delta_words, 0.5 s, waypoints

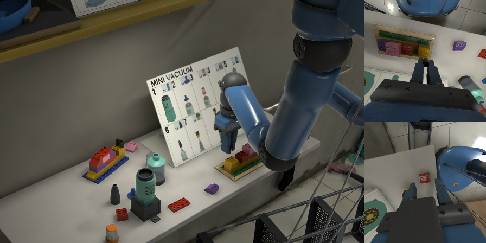R 429 1080 1630, 0 100 0, 65 0 -76, 49. L 174 1040 1480, 0 100 0, -75 0 -66, 14. Base. Camera 1132, 2 54 84, 100 -3 0

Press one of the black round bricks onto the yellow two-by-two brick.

R down 6 L down 4 tipaway 0 close 8 B500500500
